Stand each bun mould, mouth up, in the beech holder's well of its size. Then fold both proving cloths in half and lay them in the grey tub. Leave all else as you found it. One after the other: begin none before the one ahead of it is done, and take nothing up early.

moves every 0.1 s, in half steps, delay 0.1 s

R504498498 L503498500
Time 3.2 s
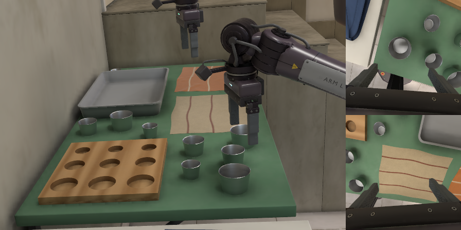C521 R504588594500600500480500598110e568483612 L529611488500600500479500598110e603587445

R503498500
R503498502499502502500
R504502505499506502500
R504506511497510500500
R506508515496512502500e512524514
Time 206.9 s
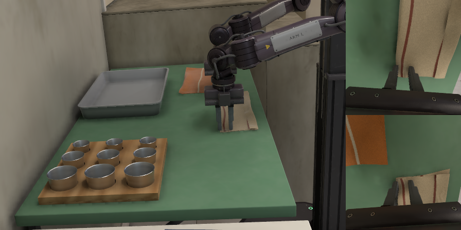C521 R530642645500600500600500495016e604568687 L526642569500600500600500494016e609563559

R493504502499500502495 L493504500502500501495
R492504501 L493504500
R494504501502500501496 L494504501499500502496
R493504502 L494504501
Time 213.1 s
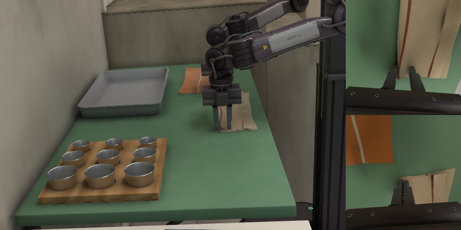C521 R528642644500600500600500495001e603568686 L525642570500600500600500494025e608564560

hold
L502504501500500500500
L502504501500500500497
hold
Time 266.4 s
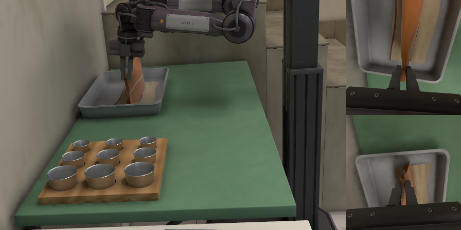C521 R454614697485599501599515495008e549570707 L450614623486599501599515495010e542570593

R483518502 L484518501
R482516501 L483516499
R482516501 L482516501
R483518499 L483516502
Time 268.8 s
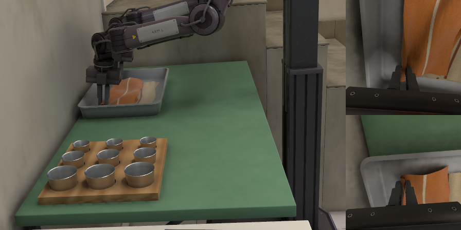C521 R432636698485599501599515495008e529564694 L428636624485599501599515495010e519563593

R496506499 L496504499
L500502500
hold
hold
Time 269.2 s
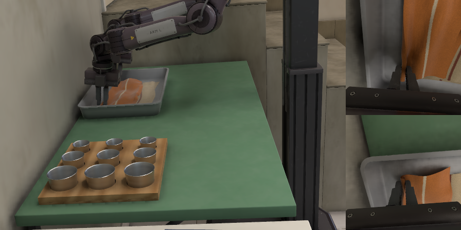C521 R431637698485599501599515494008e527563694 L427637624485599501599515495010e518562594

hold
R499498502500500500510 L498498499499500502510
R496498502500500500512 L496498499
R494498501 L494498501500500503500
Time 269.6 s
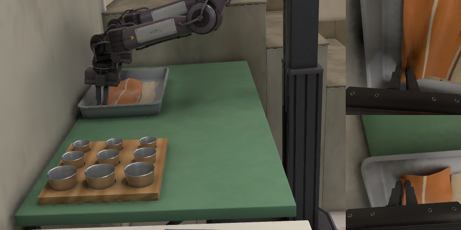C521 R430637698485599501599515494008e526563694 L426637624485599501599515494015e517562594

R496498499500500503514 L494498501500500503507
R496498499 L496498499500500503500
R497498500 L496496499
R494496501 L496496499
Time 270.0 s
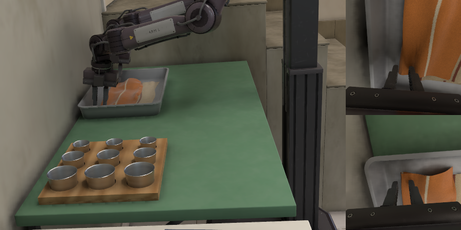C521 R429637698484599501598516495022e525562694 L425637624483599501598517494022e517562594

R494496501500500503500 L494496501500500503500
R494498501 L494498501
R496498499 L496498499
R494492501500500503500 L494494501499500502500
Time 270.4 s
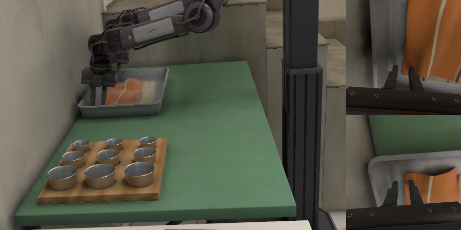C521 R427637698482598501598518495022e524561694 L423637624482598501598518494022e515561594

R496488502500500503504 L496490502500500503504
R502482501 L500482500
R506478499500500500510 L507476498500500500510
R510472500 L510470497
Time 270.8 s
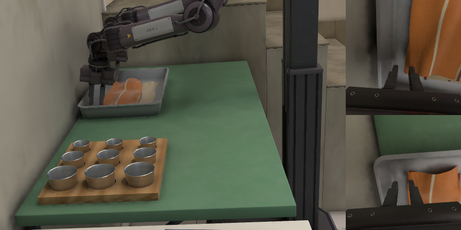C521 R426633698481598501598519495025e525562694 L422633625481598501598519494022e516562593

R513468500500500500514 L513468500499500502518
R517464501 L517464501
R523462500500500500510 L523462500500500500510
R528462499 L528462499
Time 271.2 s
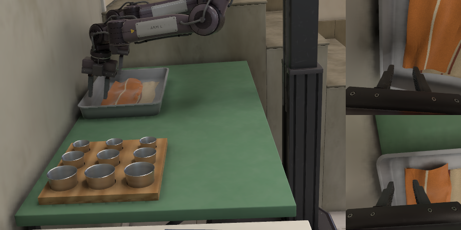C521 R430626698481598501598519495050e529564695 L425626624480598501598520495050e521564592

R531464499500500500510 L534464498500500500510
R534464498 L537464498
R537466498499500502510 L537466498500500500510
R537472498 L533470500
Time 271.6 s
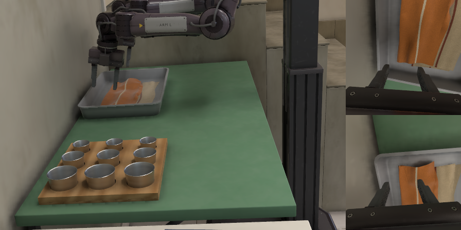C521 R436619698481598501598519495066e534566697 L432619624480598501598520495067e526566592

R531476499500500500510 L531476499500500500509
R524482498 L524484498
R516488499 L516490499
hold
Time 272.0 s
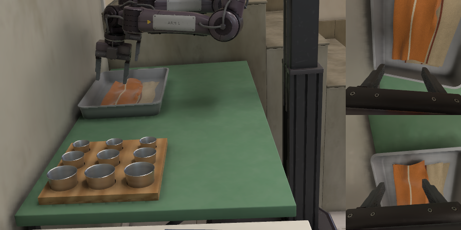C521 R442614697480598501598520495080e540568701 L438614624480598501598520495080e532568592

R503498500 L503498500
hold
hold
hold
B495502500
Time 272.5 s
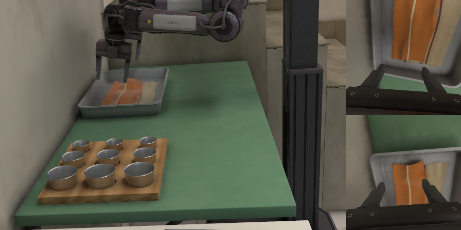C521 R442614697481598501598519495080e540569702 L438614624480598501598520495080e533568592

B487504500
B477507500
R510494497502500501500 B467510500
B459512500
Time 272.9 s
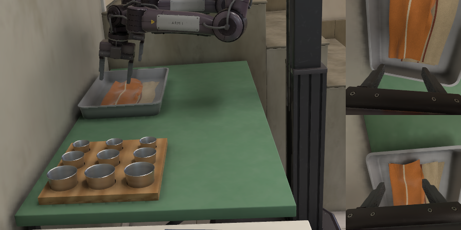C521 R449615695481598501598519495080e550569699 L444614621480598501598520495080e543569589

B452514500
R501498498 B446516500
B442517499
B439518499
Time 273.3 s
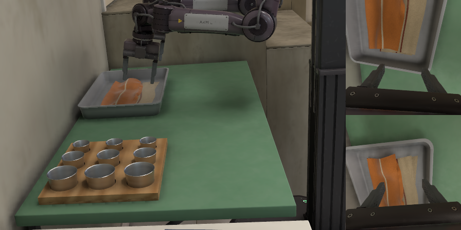C521 R471614687481598501598519495080e573569690 L467614613480598501598520494080e565568580

B437519500
B436519500
B438518500
B440518500
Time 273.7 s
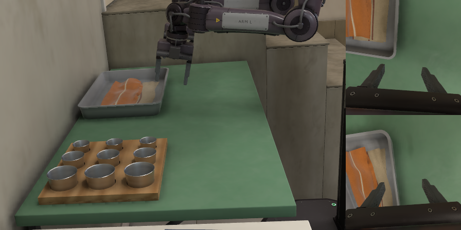C521 R499614677480598501598520495080e601569680 L495614603480598501598520494080e593568570

B444517500
B450515500
L500500500 B456513500
B464511500
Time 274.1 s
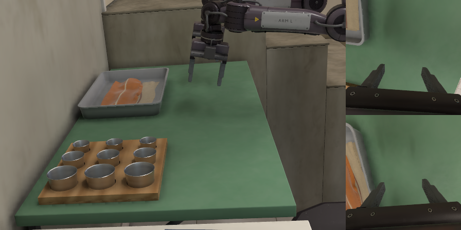C521 R523614668480598501598520495080e623569672 L519614595480598501598520494080e615568562

B472508499
B481505499
B491502500
hold
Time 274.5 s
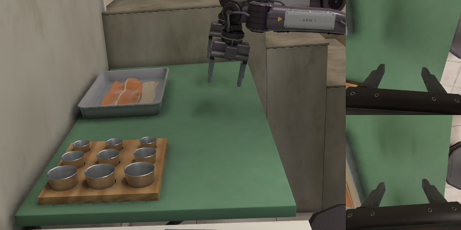C521 R534614665480598501598520494080e632568669 L530614591480598501598520494080e624568559

hold
hold
hold
hold
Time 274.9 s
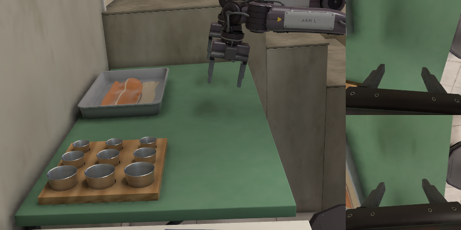C521 R533615665481598501598519494080e632569669 L528614591480598501598520494080e624568559

hold
hold
hold
hold
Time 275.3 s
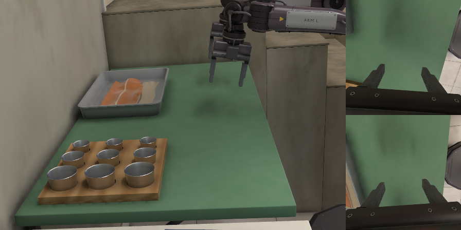C521 R534614665480598501598520494080e632569669 L529614591480598501598520494080e624568559

hold
hold
hold
hold
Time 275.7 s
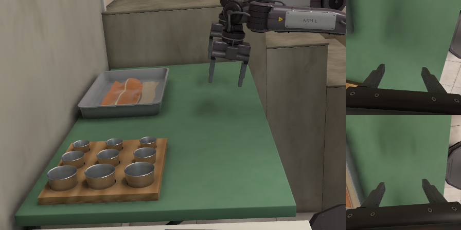C521 R534614665481598501598519494080e632569669 L529614591480598501598520494080e624568559

hold
hold
hold
hold
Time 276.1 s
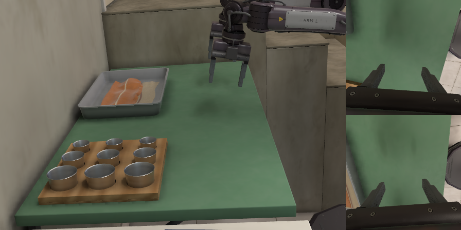C521 R534614665481598501598519494080e632569669 L529614591480598501598520494080e624568559

hold
hold
hold
hold
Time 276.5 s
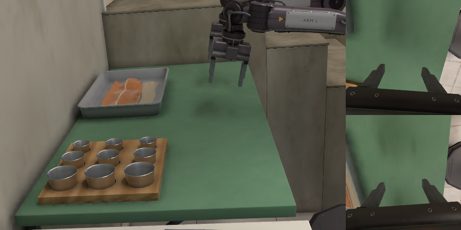C521 R534614665481598501598520494080e632569669 L529614591480598501598520494080e624568559

done
